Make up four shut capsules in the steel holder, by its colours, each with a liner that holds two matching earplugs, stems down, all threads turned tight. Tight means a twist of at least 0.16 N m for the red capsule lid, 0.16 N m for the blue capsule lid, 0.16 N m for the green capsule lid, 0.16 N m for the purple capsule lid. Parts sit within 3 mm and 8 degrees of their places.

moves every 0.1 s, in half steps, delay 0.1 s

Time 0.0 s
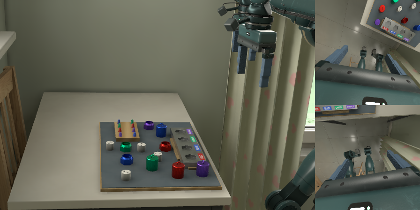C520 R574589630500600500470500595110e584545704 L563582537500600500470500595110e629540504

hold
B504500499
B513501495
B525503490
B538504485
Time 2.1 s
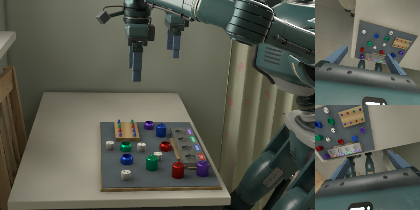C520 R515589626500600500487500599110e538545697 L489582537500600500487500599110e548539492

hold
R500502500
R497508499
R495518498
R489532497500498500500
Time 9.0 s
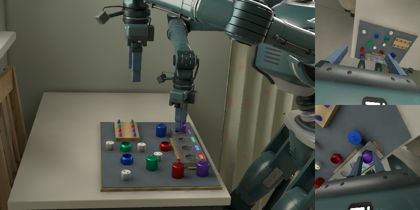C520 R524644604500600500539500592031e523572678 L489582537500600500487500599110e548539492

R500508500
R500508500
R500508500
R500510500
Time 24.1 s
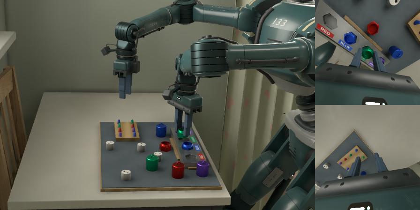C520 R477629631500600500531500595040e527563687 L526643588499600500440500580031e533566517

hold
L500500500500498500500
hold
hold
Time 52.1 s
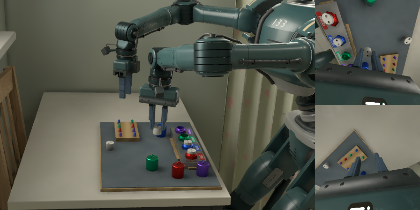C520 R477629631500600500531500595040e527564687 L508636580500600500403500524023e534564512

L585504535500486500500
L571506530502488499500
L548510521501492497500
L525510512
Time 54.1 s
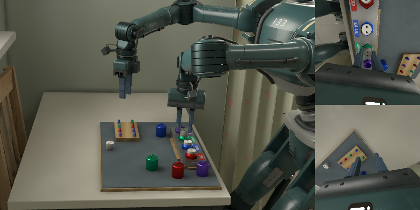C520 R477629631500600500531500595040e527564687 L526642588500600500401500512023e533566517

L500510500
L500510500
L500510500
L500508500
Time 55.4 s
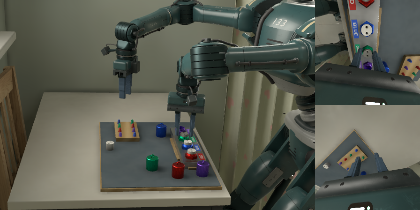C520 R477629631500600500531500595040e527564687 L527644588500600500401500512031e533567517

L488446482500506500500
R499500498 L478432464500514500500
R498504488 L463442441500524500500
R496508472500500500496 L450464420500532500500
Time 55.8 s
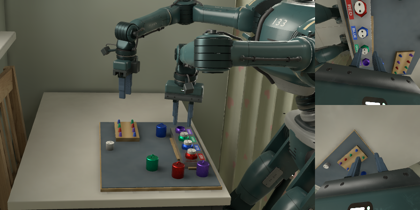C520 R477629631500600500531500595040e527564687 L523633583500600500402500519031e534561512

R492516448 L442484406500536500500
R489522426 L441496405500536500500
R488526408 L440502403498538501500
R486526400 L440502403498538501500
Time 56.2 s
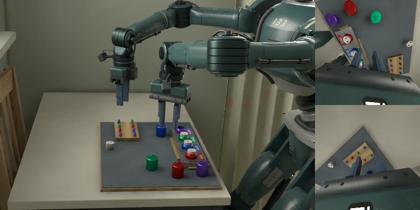C520 R476633619501600500531500595036e523565679 L512629564500600501410499543031e540559498

R484526397 L440500403500538500500
R484526397 L438500404500538500500
R484528397 L439502406498538501500
R485528399 L441502405498538501500
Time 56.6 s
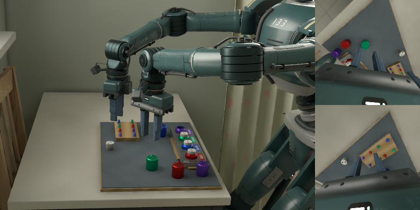C520 R473639598501600500531499595036e518570660 L499630544500600501425500566031e546560488

R484526404 L444500410500536500500
R486524412 L449500419500532500500
R489518435 L463500441498524501500
R494512460 L477500462498516501500
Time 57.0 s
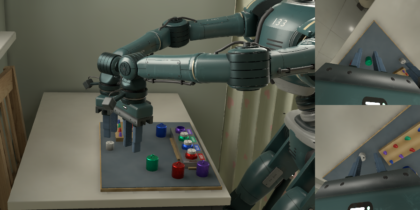C520 R470645577501600500531499595036e519575632 L487630525500600501444499583031e549562484

R494504485 L490500485
hold
L500500500
R500500500
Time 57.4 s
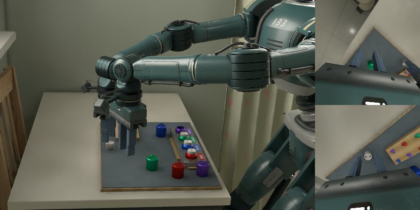C520 R470645575501600500531500595036e520576629 L486630523500600500447500585031e549562484

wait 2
R501502502
R503506501
R504516500
R504522500
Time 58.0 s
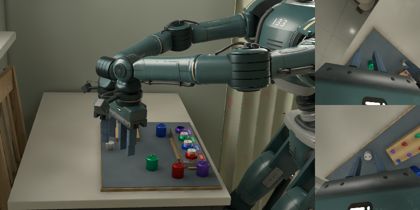C520 R470646575501600500531500595036e520576630 L486630523500600500447500584031e549562484

R504520498
R500512500
R500506500
hold
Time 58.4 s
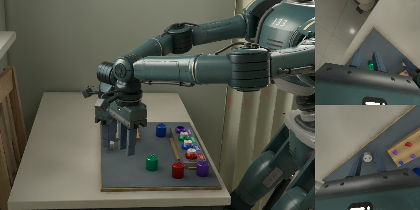C520 R471649575501600500531500595036e520578629 L486630523500600500446500584031e549562484

hold
R500500500501500502479
hold
R500500500500500500500
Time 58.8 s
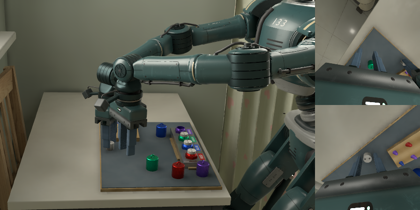C520 R471650575500600500531500595030e520578629 L486630523500600500446500584031e549562484

hold
hold
hold
R500484500500500500490
R504466503500498500500
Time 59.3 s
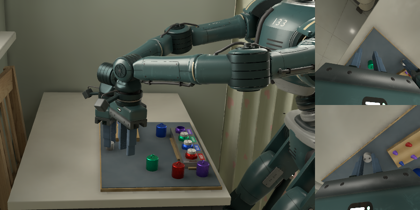C520 R471650575500600500531500595023e520577630 L486630523500600500446500584031e549562484

R517442511500494500500
R537428518500490500500
R561434533500484500500
R583452543499478498500
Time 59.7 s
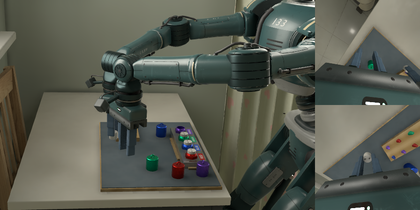C520 R474639577499600500528500596023e518572638 L486630523500600500446500584031e549562484

R597476552501474497500
R602490553501474497500
R602500553501474497500
R601502554501472497500e513488573
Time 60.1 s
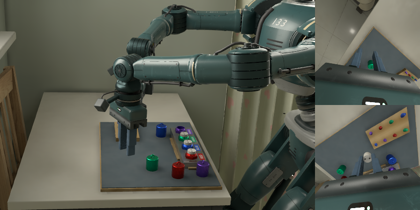C520 R495632588499600500509500600023e518566662 L486630523500600500446500584031e549562484

R601504554501472497500 Le497490504
R600506553501474497500
R589516547501476497500
R576528538501480497500 L500500500500502500500
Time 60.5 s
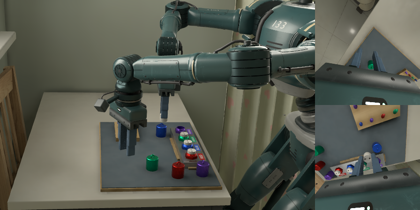C520 R512633597499600500492500600023e520565672 L486629523500600500446500584031e549561484

R553530526501486497500
R528524514
R510514506500496500500
hold
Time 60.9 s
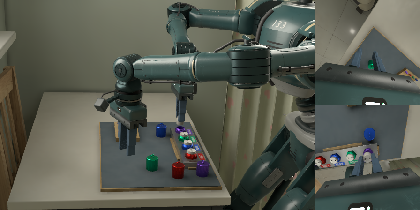C520 R524639603500600500481500598023e523568677 L486629523500600500447500585031e549561484

R502500499
hold
R500500500
hold
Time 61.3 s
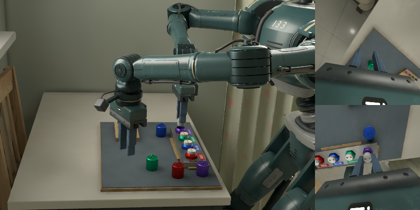C520 R524639603500600500480500598023e523568677 L486629523500600500447500585031e549561484

hold
R500502500
R500506500
R500510500
R500510500
R500508500
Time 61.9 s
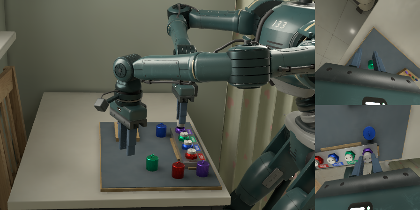C520 R524640603500600500480500598023e523568677 L486629523500600500447500585031e549561484

R500508500
R500508500
R500510500
R500510500
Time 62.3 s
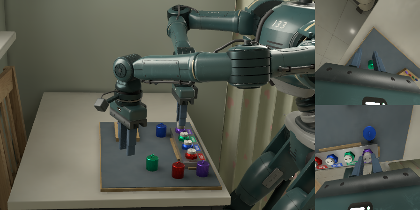C520 R524642603500600500480500598023e523569677 L486629523500600500447500585031e549561484

R500510500
R500510500
R500512500
R500508500
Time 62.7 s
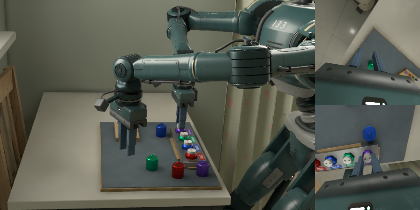C520 R524644603500600500480500598023e523571677 L486629523500600500447500585031e549561484

hold
hold
R500500500500500500510
R500500500500500500508
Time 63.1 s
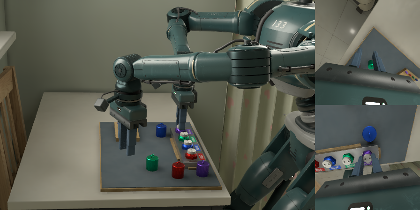C520 R524645603500600500480500598023e523571677 L486629523500600500447500585031e549561484

hold
hold
R500492500
R498478501
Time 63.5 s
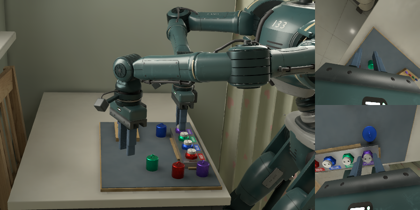C520 R524644603500600500480500598031e523571677 L486630523500600500447500585031e549561484

R488462502500510500491
R472452506500524500500
R448456513500544500500
R423474517500564500500
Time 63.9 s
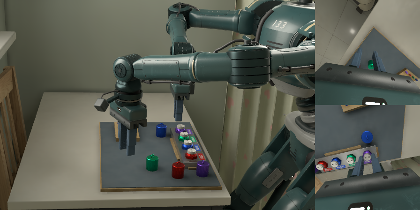C520 R520637604500600500492500600022e523568678 L486629523500600500447500585031e549561484

R402494522502580499500e502494504
R395510525502586499500e500498500 Le498502501
R399524524501584502500
R405540522501580502500
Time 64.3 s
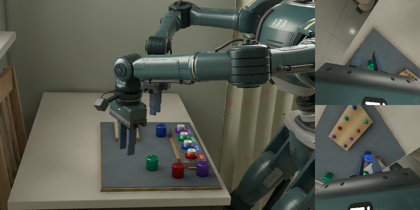C520 R498637610501600500553500585022e523567679 L486630523500600500447500585031e549561484

R421542518501566502500
R446534514501546502500
R471520505499524503500
R489508501
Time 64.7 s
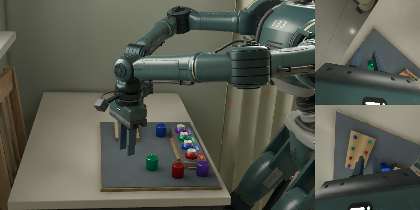C520 R486643612501600500579499562022e522570677 L486629523500600500447500585031e549561484

hold
R500500500
R500500500500500500500
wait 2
R500504500
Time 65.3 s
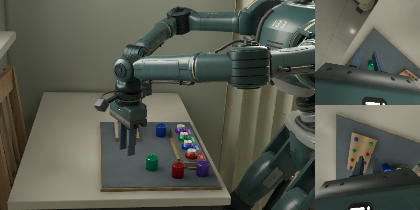C520 R486644613500600500580500560022e522571676 L486629523500600500447500585031e549561484

R500508500
R500514500
R500520500
R500522500
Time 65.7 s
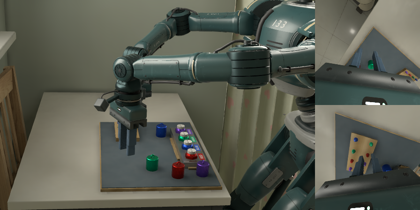C520 R485646613500600500580500560022e522572676 L486629523500600500447500585031e549561484

R500522500
R500516500
R500512500
hold
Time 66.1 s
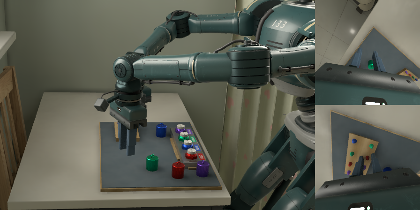C520 R485650613500600500580500560022e522574676 L486629523500600500447500585031e549561484

hold
R500500500500500500486
hold
hold
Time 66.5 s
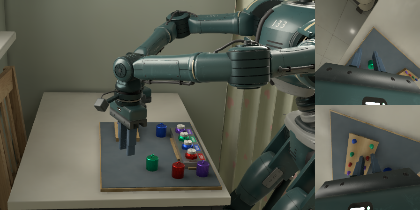C520 R485650613500600500580500560011e522574675 L486630523500600500447500585031e549561484

hold
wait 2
R500486500
R503468496
R512448484500504500500
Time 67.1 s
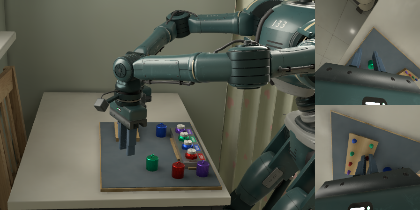C520 R486648613500600500580500560010e522574676 L486630523500600500447500585031e549561484

R525440470502508499500
R543454449500514500500
R557476433500520500500
R565494423502522499500
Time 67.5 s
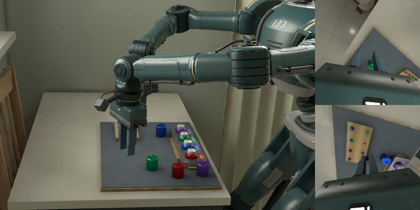C520 R492638605500600500584500554010e521569674 L486629523500600500447500585031e549561484

R566498421502522499500
R568502420500522500500
R568502420500524500500
R569500419500524500500e489498426
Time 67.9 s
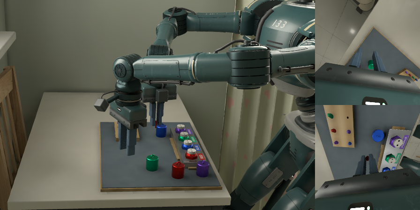C520 R508638586500600501593500538010e518570660 L486629523500600500447500585031e549561484

R567500418500524500500e493500424
R567500418498522501500
R566502421500522500500
R561500428500520500500
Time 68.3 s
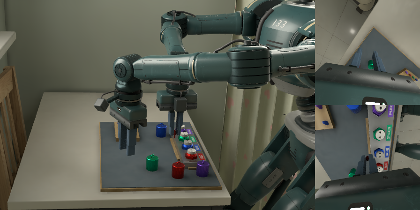C520 R522638569500600501598500522010e517571643 L486629523500600500447500585031e549561484

R550500438500518500500
R534502458497512499500
R518502479497506499500
R507502492
